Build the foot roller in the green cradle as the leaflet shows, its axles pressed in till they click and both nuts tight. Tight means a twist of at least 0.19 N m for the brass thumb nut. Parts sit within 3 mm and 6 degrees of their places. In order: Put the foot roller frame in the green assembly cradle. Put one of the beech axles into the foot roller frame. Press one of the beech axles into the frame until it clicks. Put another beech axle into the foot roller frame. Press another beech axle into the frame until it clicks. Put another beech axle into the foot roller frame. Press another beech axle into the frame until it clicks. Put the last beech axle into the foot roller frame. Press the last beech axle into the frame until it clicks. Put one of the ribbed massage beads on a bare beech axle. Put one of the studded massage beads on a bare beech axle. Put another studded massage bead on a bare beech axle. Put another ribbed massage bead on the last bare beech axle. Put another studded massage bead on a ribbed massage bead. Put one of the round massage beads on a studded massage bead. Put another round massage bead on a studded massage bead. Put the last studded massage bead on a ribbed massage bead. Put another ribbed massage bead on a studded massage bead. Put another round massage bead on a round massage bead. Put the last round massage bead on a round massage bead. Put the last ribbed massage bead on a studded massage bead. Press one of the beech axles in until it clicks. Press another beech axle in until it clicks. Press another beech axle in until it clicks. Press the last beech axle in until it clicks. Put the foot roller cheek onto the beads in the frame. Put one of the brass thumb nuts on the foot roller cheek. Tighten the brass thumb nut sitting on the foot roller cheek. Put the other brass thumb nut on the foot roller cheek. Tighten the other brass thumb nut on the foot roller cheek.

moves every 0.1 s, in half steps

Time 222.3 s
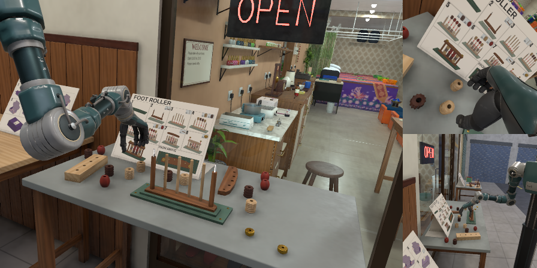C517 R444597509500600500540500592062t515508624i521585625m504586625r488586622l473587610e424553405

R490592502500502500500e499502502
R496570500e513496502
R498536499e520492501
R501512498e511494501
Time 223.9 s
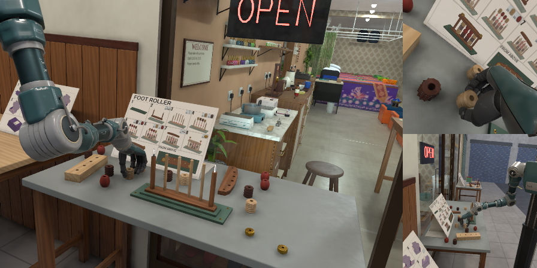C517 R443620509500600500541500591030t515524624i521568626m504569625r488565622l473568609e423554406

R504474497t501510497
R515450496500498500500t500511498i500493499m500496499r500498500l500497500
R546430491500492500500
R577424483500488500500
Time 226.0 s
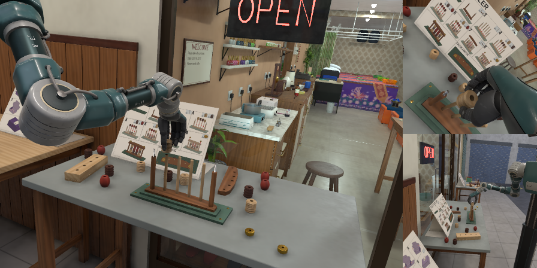C517 R480579477500600500515500599028t515524624i521568626m504568625r488562622l472563609e434535385

Rt501507499
Ri499495499m501497500
Rt500506499m501498500
Rt500505499i500496499
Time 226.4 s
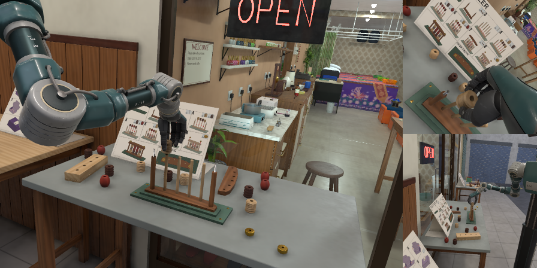C517 R480579477500600500515500599029t516524624i521568626m504567626r488561622l472563609e434535385

Rt500504499i500497499
R498504504501500498500t500503499m500498499
R499512506500500496500
R500518509t500506499
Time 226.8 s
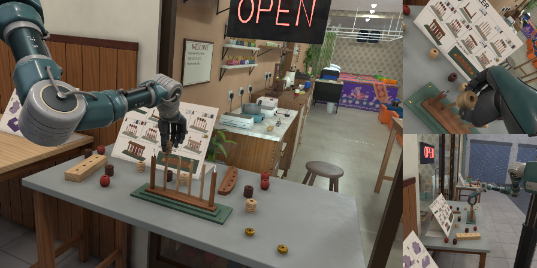C517 R480581477501600500516500599030t515522624i521567625m504567625r488561622l472563609e433536385

R499520506t501511498i500496499
R498526504t501514497i500494499m500497499
R498538499
R498548499501500498500t501512498
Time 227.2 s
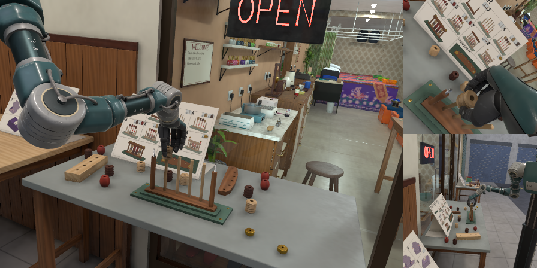C517 R480586478502600500515500599028t515524624i521568626m504568625r488561622l472563609e432538387

R497552501t501510498
R498552504t500509499
R499554502t500507499i499494499
R498552499t500506499i499495499m500497499
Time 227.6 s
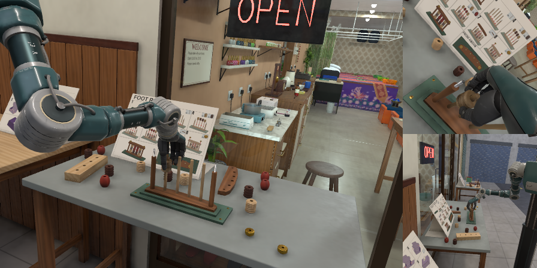C517 R480596478502600500515500599029t515524624i521567626m504568625r488561622l472563609e430541389

R498548499t500505499i499497499m500498499
R497534501t500504499i500497499
R497516501t500503499
hold
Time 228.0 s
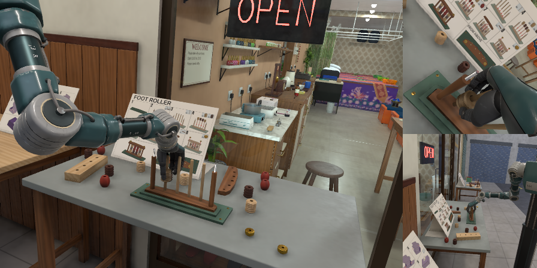C517 R480605478502600500515499599030t515523624i521567626m504567625r488561622l472563609e429543390

Rt501507499
R497498501t501512498i500495499m500497500
Rt501514497i500494498m500497499
Rt501512498m500496499
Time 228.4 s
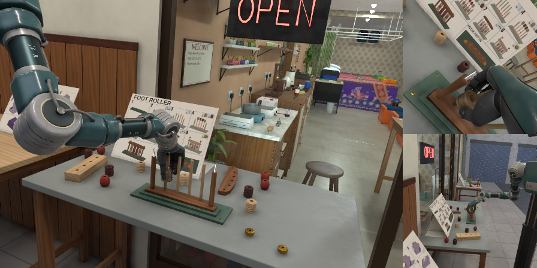C517 R480605478502600500515499599028t515524624i521568626m504568626r488561622l472563609e429543390

Rt501509498i499494499
Rt501508499
Rt500504499i500497499m500498499
Rt500501500i501500500m500501500
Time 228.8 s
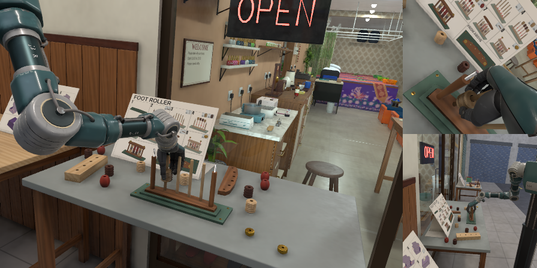C517 R480605478502600500515499599029t515524624i521567626m504567625r488561622l472563609e429543390

R497500501t500499500i501501500r500501500l500501500
Rt500499500i500502500m500502500r500502500l500502500
Rt500498500i500502500m500502500r500503500l500503500
Rt500498500i500503500m500503500r500504500l500504500
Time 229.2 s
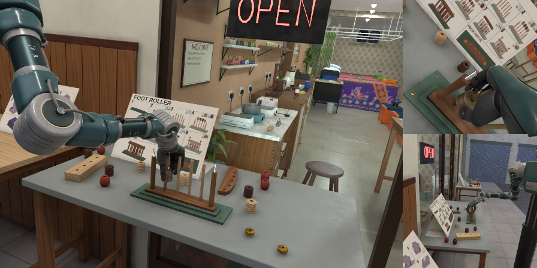C517 R480605478502600500515499599033t515522625i521570626m504570625r488563622l472565609e429543390

Rt500493500i500508500m500509500r500511500l500512500
Rt500488500i500513500m500513500r500518500l499520500
Rt500488500i499513500m500513500r500515500l500519500
Rr500513500
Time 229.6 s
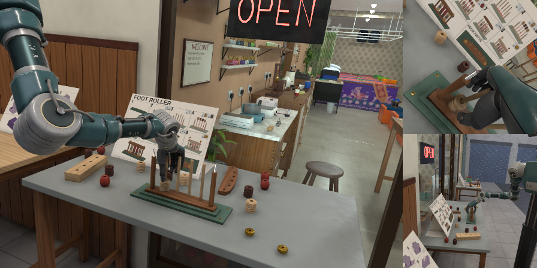C517 R480605478502600500515499599056t515512625i521582626m504582625r488580622l472584610e429543390

hold
Rr500504500
hold
hold
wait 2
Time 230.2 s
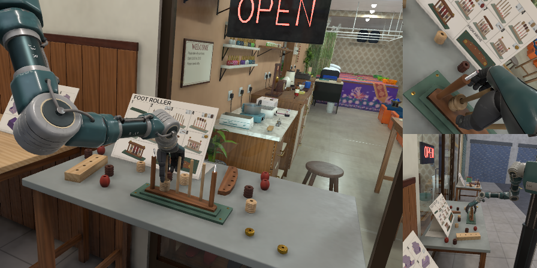C517 R480605478502600500515499599063t515508625i521585626m504586625r488586622l472588609e429543390

R497484501
R497460501
R497430501
R496408500e518478486
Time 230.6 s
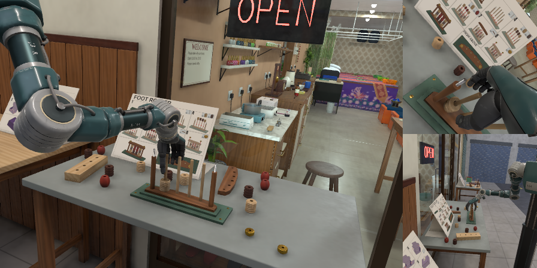C517 R480595478502600500515499599063t515508625i521585626m504586625r488586622l472588609e430541388

R494392504
R494390508499498502500
R495418533499492502500
R497468576499482502500
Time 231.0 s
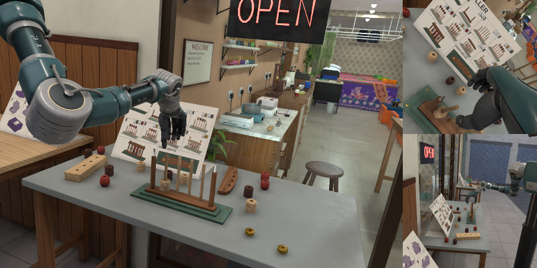C517 R480576482502600500512499599063t515508625i521585626m504586625r488586622l472588609e436535387

R496514611499476502500
R496540624499474502500
R497558609499476502500
R497574585500480500500
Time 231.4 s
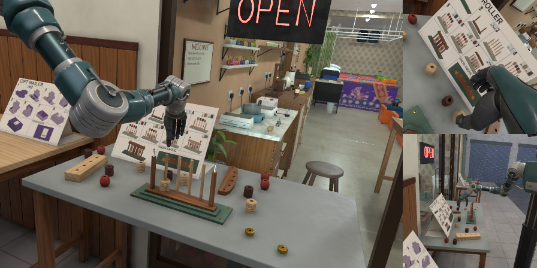C517 R480584503500600499496501600063t515508625i521585626m504586625r488586622l472588609e448537406

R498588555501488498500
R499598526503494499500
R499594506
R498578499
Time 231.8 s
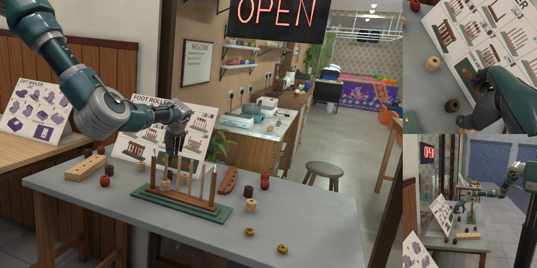C517 R480603511499600500489500599063t515508625i521585626m504586625r488586622l472588609e447542417

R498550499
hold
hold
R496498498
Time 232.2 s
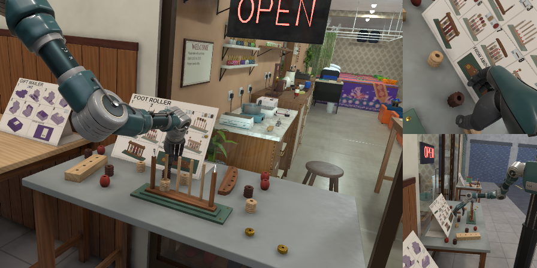C517 R480609511500600500489500599063t515508625i521585626m504586625r488586622l472588609e445543418

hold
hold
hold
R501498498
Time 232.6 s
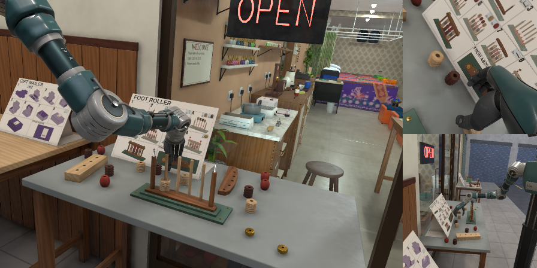C517 R480609511500600500489499599063t515508625i521585626m504586625r488586622l472588609e445544418

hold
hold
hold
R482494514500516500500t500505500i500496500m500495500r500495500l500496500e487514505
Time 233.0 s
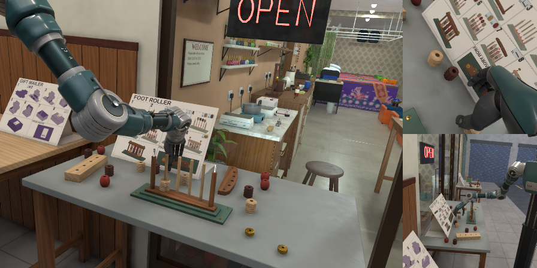C517 R480609511500600500490500600063t515508625i521585626m504586625r488586622l472588609e445543418

R463490531500534500500e468526507
R443490550500554500500i500496500m500495500r500495500l500496500e442546519
R434494559500566500500t500504500i500496500m500495500r500495500l500496500
R445502551502558501500t500504500i500495500l500496500
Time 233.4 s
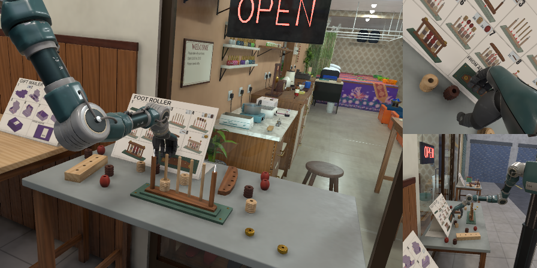C517 R471608519500600500523500597052t515513625i521581626m504580625r488580622l472583610e434552421

R464508534500540500500t500501500i500499500m500499500
R484508515500518500500t500505499i500497499m500498499
R494502504500506500500t500501500i500499500m500499500
Rt500503500i500497500
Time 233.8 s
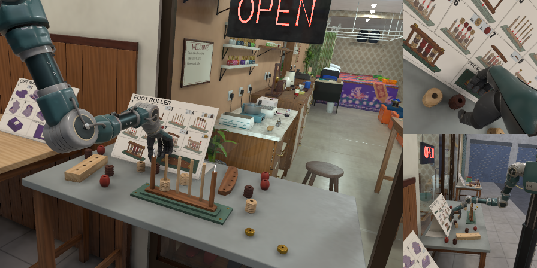C517 R466609524500600500541500591045t515517624i521577625m504577625r488578622l472580609e425557426

Rt500499500i501500500
hold
R498500499i500501500
R497510501m500501500
R496524503
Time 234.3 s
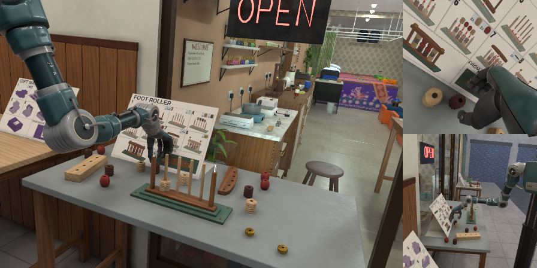C517 R466609524500600500541500591046t515516624i521577625m504577625r488578622l472580609e425557426

R496536503
R496538503
R496536500
R498532499
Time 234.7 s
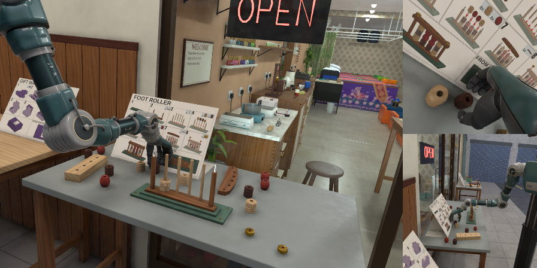C517 R465617525500600500540500591046t515516624i521577625m504578625r488578622l472580609e424558428

R498522499
R498510499
hold
hold
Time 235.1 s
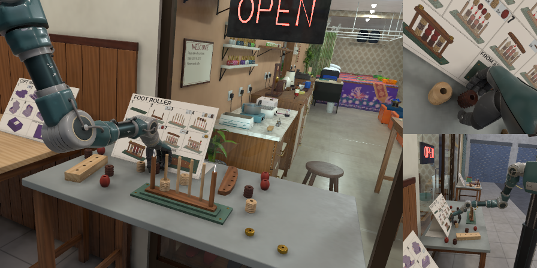C517 R465620525500600500541500591045t515516624i521577625m504576625r488578622l472580609e423558429

hold
Rt500505500i500495500m500495500r500494500l500496500
Rt500510500l500490500
Rt500505500i500495500m500495500r500494500
Rt500504500i500495500m500495500r500494500l500496500
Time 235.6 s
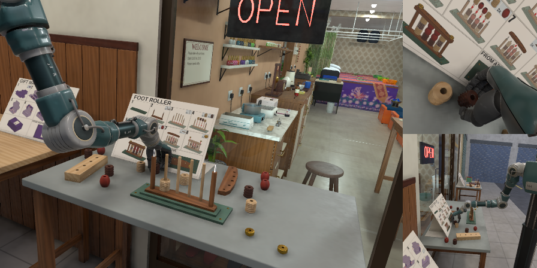C517 R465621525500600500540500591033t515523624i521572625m504571625r488572622l472571610e423558429

Rt500503500i500495500l500498500
Rt500502500i500499500m500499500
Rt500507498i500497499m500499499r500497500l500497500
Rt501512497i500495498m500498499
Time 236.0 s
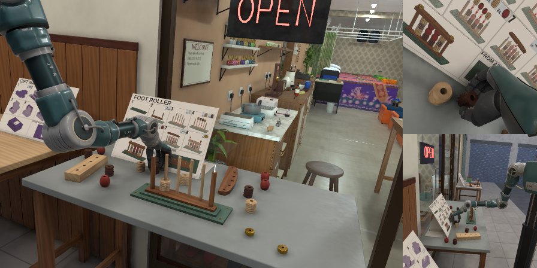C517 R465621525500600500540500591030t515524624i521570625m504569625r488567622l472569610e423558429

R502484496
R506460492t501511498i500493499m500496499r500498500l500498500
R523438475500496500500
R546430451500490500500
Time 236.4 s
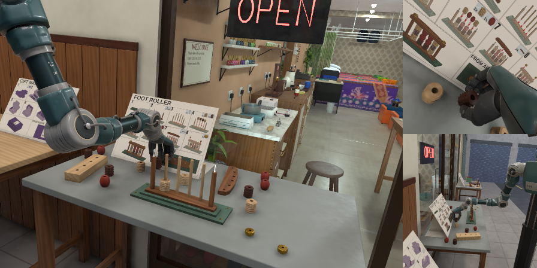C517 R467614523500600500540500592028t515526624i521569625m504569625r488565622l472567610e426557426

R562426430500486500500i500492498m501495499r500499500l500499500
R569424420500486500500
R564422413500486500500
R555422409500486500500e541448429
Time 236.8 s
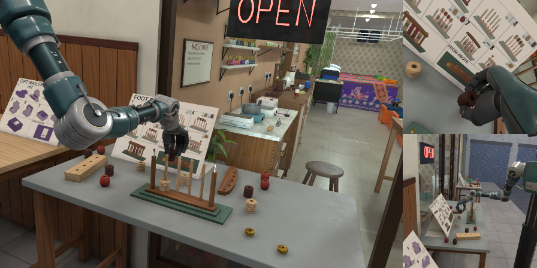C517 R483597505500600500530500595028t515526624i522568625m504569625r488564622l472566610e438547411

R543424405500486500500e528450427
R530426399500486500500e518450425
R522428398498486499500e508448424
R516430397498486499500e500450427
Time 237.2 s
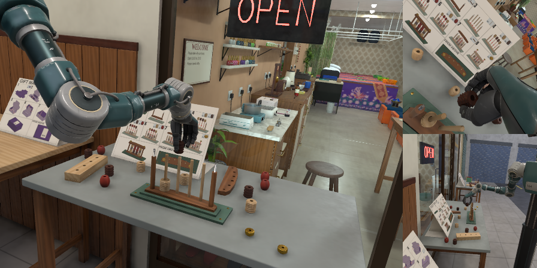C517 R489581484501600500520500598028t515526624i522568625m504569625r488564622l472566610e441537395

R510452414499488502500
R504492444499492502500
R501516474
hold
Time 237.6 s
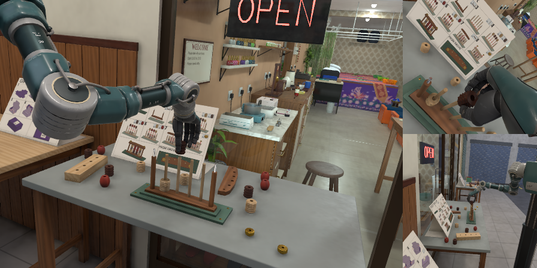C517 R491579474500600500515500599028t515526624i522568625m504569625r488564622l472566610e439532386

hold
hold
hold
R495510502499500497500
R494520504498500495500
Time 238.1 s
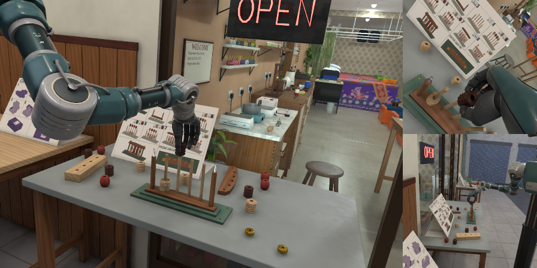C517 R490580474501600500515500599028t515526624i522568625m504569625r488564622l472566610e439532386

R496524505
R498522504t502512498i499494499
R499532502
R497544501
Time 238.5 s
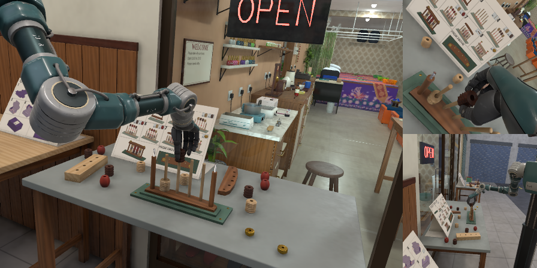C517 R491587474502600499515500599028t516526624i521569625m504569625r488564622l472566610e437534387

R497550501t501510497
R497552501t500508498i499495499m500497499
R499552502t500506498
R498552499
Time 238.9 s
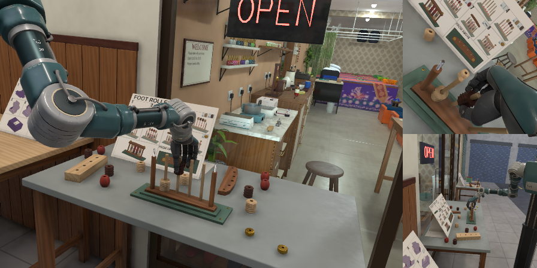C517 R490596474502600499515500599029t516526624i521569625m504569625r488564622l472566610e436538390

R497548501t500508498i500494499m500496499
R498544499t500511498
R499526502i500493498
Rt501512497i500492498m500495498r500499500l501499500
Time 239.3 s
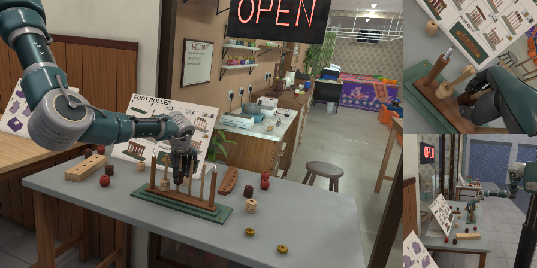C517 R490605474501600500515500599028t516526624i521569625m504569625r488564622l472566610e434540392

hold
R498498499t500511498i500493499
Rt500508498i500495499m500497499
Rt500503500i500498500m500499500
